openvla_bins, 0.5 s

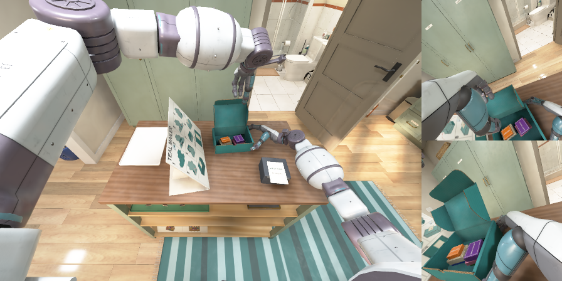R 228 -12 913, -86 39 32, -8 -72 68, 119, tips 21 -21 146, 30 142 146, 6 141 148. L 145 -208 715, 1 73 68, 21 66 -72, 52, tips 21 -22 153, 30 -94 154, 5 -94 155. Base. Head 0 47. Camera 1547, 0 -68 -73

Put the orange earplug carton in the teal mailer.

128 128 128 128 128 128 255 128 128 128 128 128 128 128 128 128 120 69 187 116 140 137 116 128 129 128 128 128 128 128 128 128 128 128 128 128 128
